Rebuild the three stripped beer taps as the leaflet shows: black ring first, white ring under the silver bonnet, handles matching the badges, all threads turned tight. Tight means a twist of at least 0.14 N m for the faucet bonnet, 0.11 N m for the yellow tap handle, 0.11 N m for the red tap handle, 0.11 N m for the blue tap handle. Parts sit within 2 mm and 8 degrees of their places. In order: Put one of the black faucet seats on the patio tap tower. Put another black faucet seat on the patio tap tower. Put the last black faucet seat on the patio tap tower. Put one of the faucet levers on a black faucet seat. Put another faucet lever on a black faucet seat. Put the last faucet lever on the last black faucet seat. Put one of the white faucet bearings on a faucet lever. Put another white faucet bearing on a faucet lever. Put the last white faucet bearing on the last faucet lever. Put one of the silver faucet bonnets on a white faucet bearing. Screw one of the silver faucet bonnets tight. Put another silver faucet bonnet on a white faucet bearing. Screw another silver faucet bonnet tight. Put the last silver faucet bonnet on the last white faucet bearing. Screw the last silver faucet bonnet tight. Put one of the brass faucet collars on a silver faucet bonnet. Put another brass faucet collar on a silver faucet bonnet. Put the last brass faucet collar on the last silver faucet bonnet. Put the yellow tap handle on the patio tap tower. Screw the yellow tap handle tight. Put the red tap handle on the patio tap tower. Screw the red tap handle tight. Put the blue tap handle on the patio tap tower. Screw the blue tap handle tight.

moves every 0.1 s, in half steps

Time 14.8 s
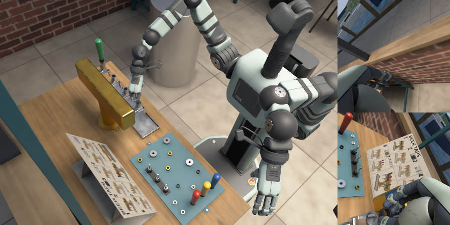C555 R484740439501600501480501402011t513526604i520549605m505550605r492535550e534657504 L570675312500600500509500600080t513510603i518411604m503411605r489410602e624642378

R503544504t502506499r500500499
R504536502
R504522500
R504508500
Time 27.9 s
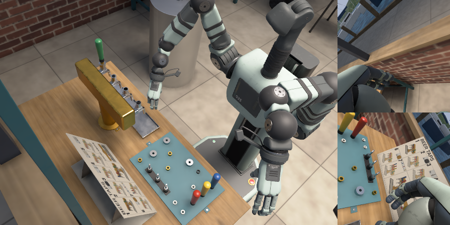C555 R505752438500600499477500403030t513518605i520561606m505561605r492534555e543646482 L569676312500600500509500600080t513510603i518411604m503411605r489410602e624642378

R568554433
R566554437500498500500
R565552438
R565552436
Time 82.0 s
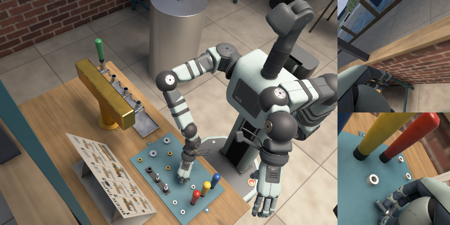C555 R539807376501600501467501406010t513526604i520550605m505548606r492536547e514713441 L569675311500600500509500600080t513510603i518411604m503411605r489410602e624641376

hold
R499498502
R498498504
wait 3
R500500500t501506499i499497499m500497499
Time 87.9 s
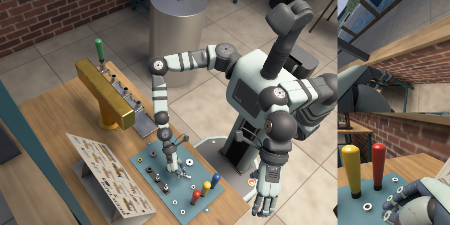C555 R536793377563576482472500404000t513536602i519545604m505547604r491535547e505719468 L569675311500600500509500600080t513510603i518411604m503411605r489410602e624642377

R495476502t500498501
R500494500501498503500t499494502i500502501m500502501
R502500501t500498501m500501501
Rt500505499i499497499m500498499r500500499
R502498501t500498500i500501500m500501500
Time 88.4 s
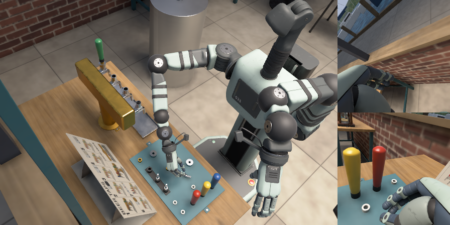C555 R536791377561578484474500403002t513533604i519547605m505548605r492534555e505716467 L569675311500600500509500600080t513510603i518411604m503411605r489410602e624642377

Rt500491502i501509502m500497497
Rt499477503i500524503m499489485
Rt500466501i495531501m499487469r500500501
Rt500466498i495530498m500493465
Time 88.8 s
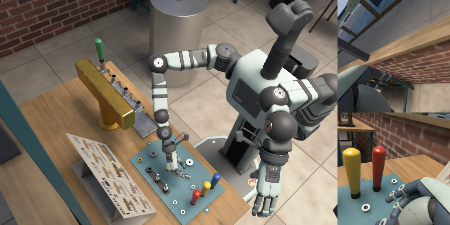C555 R536791377561578484474500403026t512513607i519567608m504536588r492534554e505716467 L569675311500600500509500600080t513510603i518411604m503411605r489410602e624642377

Ri496521496m501500474
Rt500488497i496511497
hold
Ri498503499
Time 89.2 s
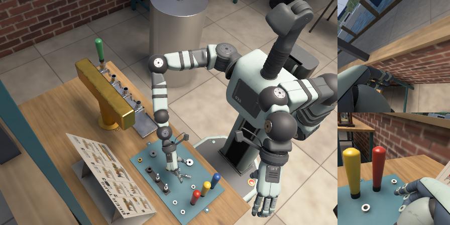C555 R536791377561578484474500403059t512490603i513587605m505536563r492534555e505716467 L569675311500600500509500600080t513510603i518411604m503411605r489410602e624642377

hold
R502500501t500506501i500498501
R502510505499502497500t500509501i500494501
R502520510498502495500t500512501i500491501
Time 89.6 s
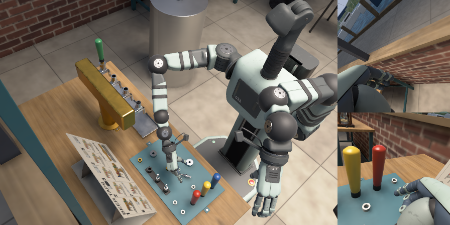C555 R536793378562577483473501404051t513497604i513584605m505536562r492534555e505717468 L569675311500600500509500600080t513510603i518411604m503411605r489410602e624642377

R500528513497502492500t500511500i500490500
R502534514496504489500t500511500i500490500
R503534512496504489500t500511500i500490500
R501532512497502492500t500511500i500490500
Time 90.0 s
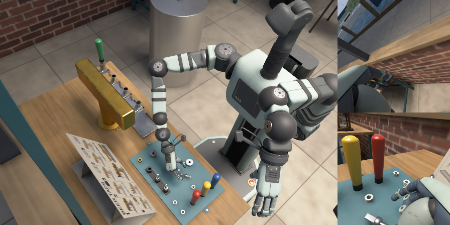C555 R536800380567572480472500404031t513510605i513571605m505536562r492534555e505723469 L569675312500600500509500600080t513510603i518411604m503411605r489410602e624642377

R501528507t500512500i500489500
R502526505499500497500t500509500i500489500
R502522501t500498500i500497500
R500516500t500503499i500494499m500500499
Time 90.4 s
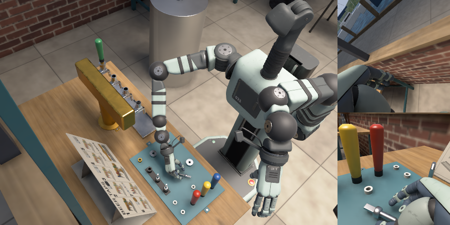C555 R536806381568570480471500404019t512517605i513561605m505536562r492534555e506728469 L569675311500600500509500600080t513510603i518411604m503411605r489410602e624642377

R504512502t500499500i500499500m500501500
R502508501t500504500i500496500
Rt500501500i500500501m500500501
Rt501508499i501493499m500500499r500500499
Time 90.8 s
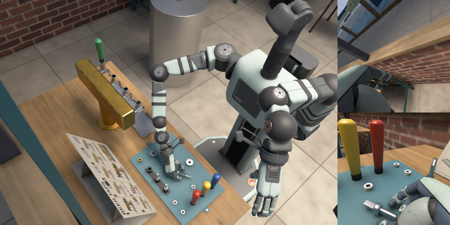C555 R536807381568570480472500404015t513520604i513559606m505537562r492534555e506729468 L569675311500600500509500600080t513510603i518411604m503411605r489410602e624642377

Rt500501500i500499500m500500501r500500501
Rt500501500i500497500m500500501
Rt500506498i500493498m500500499r500500499
R502500501t499500500i499500500m500500499r499500500
Rt500499501m499500500
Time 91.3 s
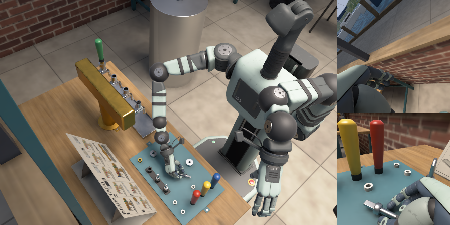C555 R536807381568570480471500404006t513525603i513552604m505537562r492534555e506729468 L569675311500600500509500600080t513510603i518411604m503411605r489410602e624642377

Rm500500501r500500501
R502498501
Ri500501500
hold
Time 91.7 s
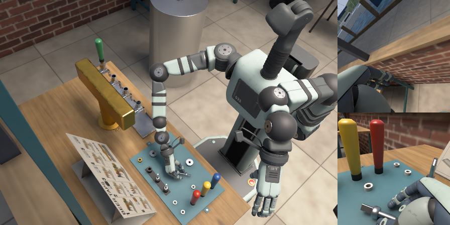C555 R536807381568570480472500404011t513522605i512556605m505537562r492534556e506729468 L569675311500600500509500600080t513510603i518411604m503411605r489410602e624642377

hold
hold
R503498504500496500500t500505500i500497500
R504498506502492501500t500506500i500496500
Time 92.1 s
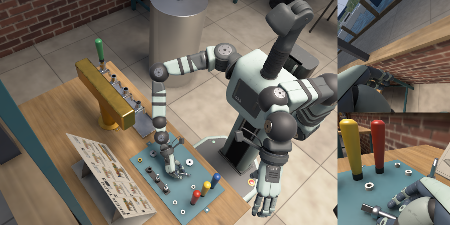C555 R536807382569570481473500404009t513524605i513555605m505537562r492534556e506729468 L569675311500600500509500600080t513510603i518411604m503411605r489410602e624642377

R504500506502490501500t500506499i501496500
R503500504502492501500t500506499i501495500
R503500504500496500500t500505500i501496500
R503500504500498500500i500496500
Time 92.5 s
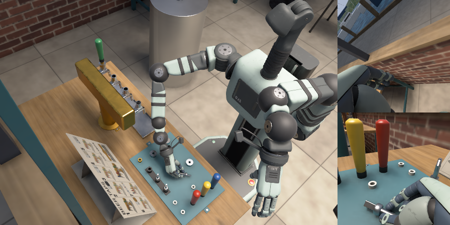C555 R537807382569570485478501402000t513531605i514550605m505537562r492534556e506728467 L569675311500600500509500600080t513510603i518411604m503411605r489410602e624642377

R501500503t500503500i500495500
Rt500502499i500497499r500500499
Rt500506497i501493497m500500498r500500498
Rt501509496i502491496m500500497r500500497
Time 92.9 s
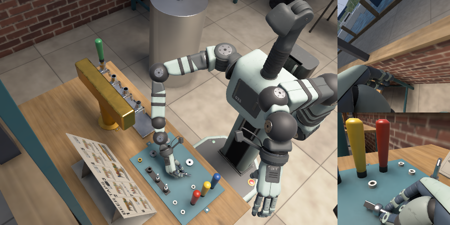C555 R536807382569571485478501402000t513531604i513548605m505537562r492534554e506728467 L569675311500600500509500600080t513510603i518411604m503411605r489410602e624642377

Rt500507498i501494498m500500498r500500498
Rt500502500i500498500m500500501r500500501
R503498499500498500500t500499501i500501501r500500502
Rt500499500i500501500
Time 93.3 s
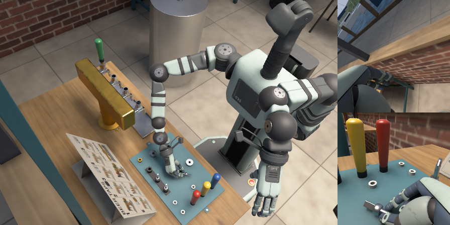C555 R536807382569571486479501402000t513530605i514549606m505537562r492534555e506728467 L569675312500600500509500600080t513510603i518411604m503411605r489410602e624642377

R502500501500500500500t500499500i500501500m500500501
R502502501t500498500i500502500
R504504502t500496500i499504500
hold
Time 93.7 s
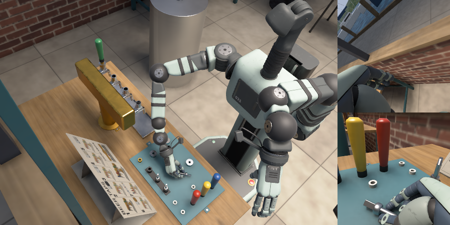C555 R537808382570570486479501402003t514528605i513551605m505537562r492534555e507728467 L569675311500600500509500600080t513510603i518411604m503411605r489410602e624642377

hold
Rt499498500
Rt499498500i499503500
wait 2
Rt499501500i500501500
Rt499504500i500497501
Rt499505500
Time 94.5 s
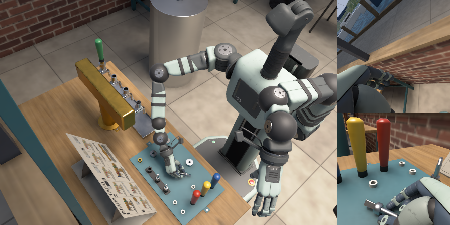C555 R537808382570570486479501402004t513528605i513552606m505537562r492534555e507728467 L569675312500600500509500600080t513510603i518411604m503411605r489410602e624642377

Rt499505500i500496500
Rt500505500i501494500
Rt500505500i501493500
Rt500504498i501495498
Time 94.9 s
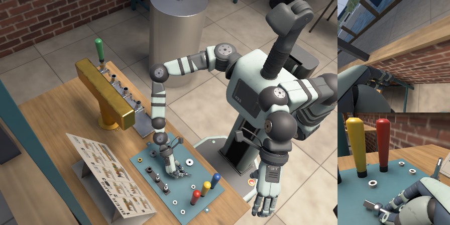C555 R537808382569570486479501402000t513531605i513549607m505537562r492534555e507728467 L569675312500600500509500600080t513510603i518411604m503411605r489410602e624642377

Rt500508497i501492496m500500498r500500498
R502500501t500510496i501490495m500500497
R502496501r500500498
R502492501t500509497i502491497m500500497r500500498
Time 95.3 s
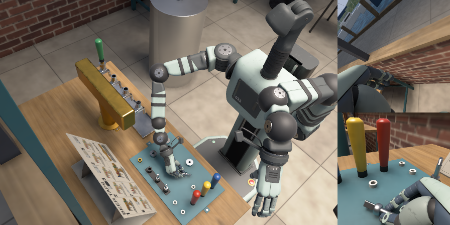C555 R537807382570570486479501402000t513531604i513548605m505537560r492534553e507728467 L569675311500600500509500600080t513510603i518411604m503411605r489410602e624642377

R500486500t500506498i501494498r500500498
R500480500t501505499i501495499m500500497r500500498
R502478501r500501498
R502480501
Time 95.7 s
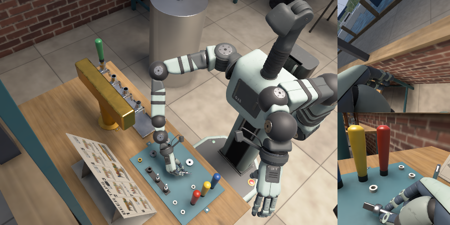C555 R537804382569571486479501402000t512531605i514548606m505537557r492535550e506726468 L569675311500600500509500600080t513510603i518411604m503411605r489410602e624642377

hold
hold
hold
R499486502501498503500
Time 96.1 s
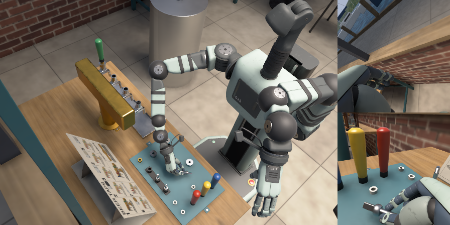C555 R537803382569571486479501402000t512531605i514548606m505537556r492535550e506725468 L569675311500600500509500600080t513510603i518411604m503411605r489410602e624642377

R497472501501496507500
R496460500502494514500e495466502
R493454501502490519500
R488456501503488521500
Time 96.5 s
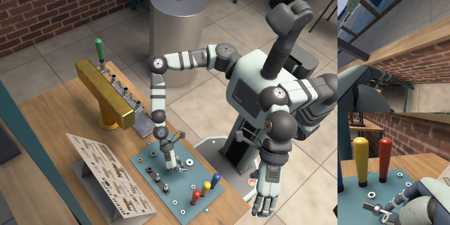C555 R535794382562578491484501401000t512531605i514548606m505537556r492535550e505717468 L569675312500600500509500600080t513510603i518411604m503411605r489410602e624642377

R487464500504488524500
R484472501504486524500
R480478499501486525500
R480482499500486527500
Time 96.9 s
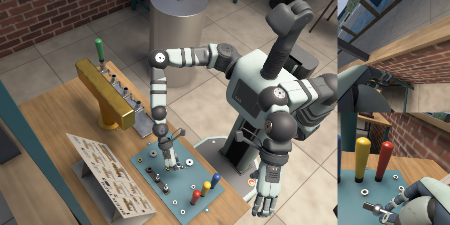C555 R530789382547588498494501400000t512531605i514548606m505537556r492535550e505707466 L569675311500600500509500600080t513510603i518411604m503411605r489410602e624642377

R481484502500486527500t502506498i500495498m500500501r500500501
R481482502499486526500
R481482502499486526500
R481482502499486526500
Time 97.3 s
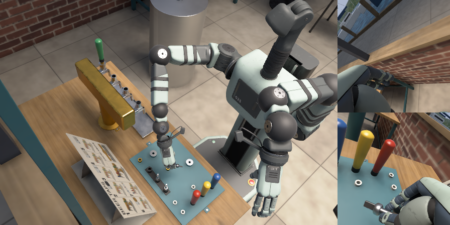C555 R525786383528596501505500400000t513531605i513548606m506537557r492535551e506700464 L569675311500600500509500600080t513510603i518411604m503411605r489410602e624642377

R481484502498486528500
R483486503498486528500
R483486503497486525500
R481488502495486524500
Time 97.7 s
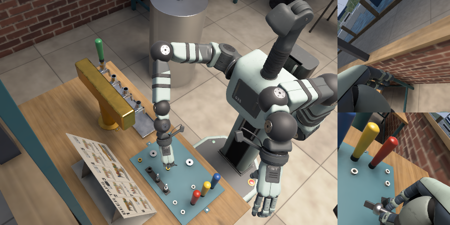C555 R520783383509600501515500401000t513531605i513548606m506537557r492535551e508694463 L569675311500600500509500600080t513510603i518411604m503411605r489410602e624642377

R482490505494484526500
R482492505494486526500
R481492502492486525500e500494504
R483496503492486525500
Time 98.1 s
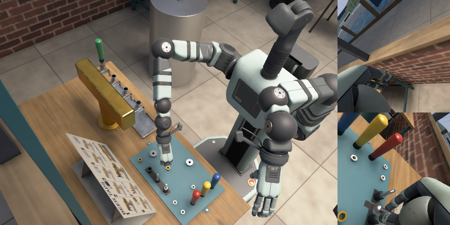C555 R516782383491600497525499403000t514531605i513548606m506537557r492535551e508690464 L569675311500600500509500600080t513510603i518411604m503411605r489410602e624642377

R482496505492486525500
R482496505492486525500
R484498506490486524500
R484500506489486523500
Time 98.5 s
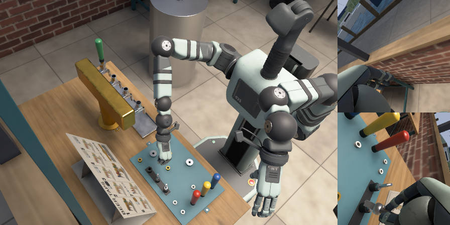C555 R510781384471595487537499407000t514531605i513548605m506537557r492535551e508689465 L569675311500600500509500600080t513510603i518411604m503411605r489410602e624641377

R481500506489486523500
R481500506489486523500
R482500505489486523500
R481500506487488523500
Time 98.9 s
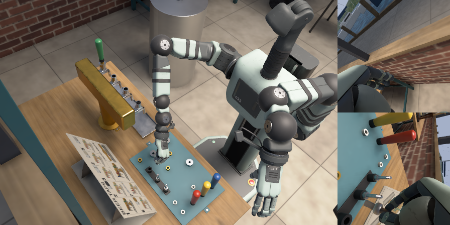C555 R505781385457587476547498412000t514531605i513548605m506537557r492535551e507690468 L569675311500600500509500600080t513510603i518411604m503411605r489410602e624641377

R481500506487486523500
R482502505487486523500
R482506505485488522500e490530520
R487520505488490516500e489538517
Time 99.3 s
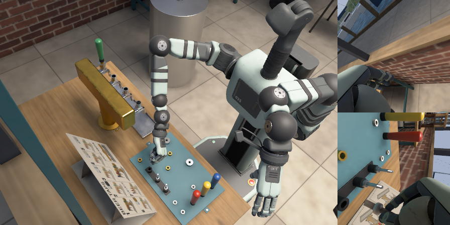C555 R501782385446576463555498416000t514531605i513548605m506537557r492535551e506695473 L569675311500600500509500600080t513510603i518411604m503411605r489410602e624642377

R491532505492492512500
R497534501
R500528500498498504500
R502516501
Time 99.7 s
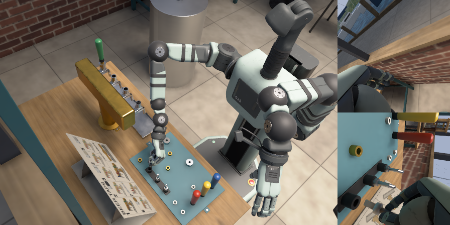C555 R499789386444572459558499418000t514531605i513548605m506537557r492535551e505702472 L569675311500600500509500600080t513510603i518411604m503411605r489410602e624642377

hold
hold
hold
R503498499
hold
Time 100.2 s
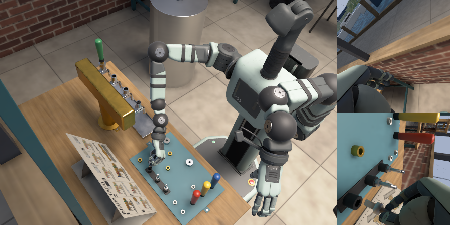C555 R500789386444572459558499418000t514531605i513548605m506537557r492535551e504702472 L569675312500600500509500600080t513510603i518411604m503411605r489410602e624642377

R503498499
R503498499
hold
Rt500506498i501495499
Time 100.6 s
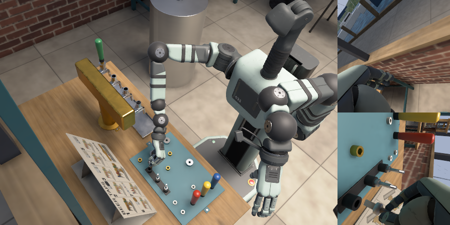C555 R500789385444572459558499418000t514531605i513548606m506537557r492535551e504702472 L569675311500600500509500600080t513510603i518411604m503411605r489410602e624642377

hold
hold
R502500501499500502500
R502500501497500505500
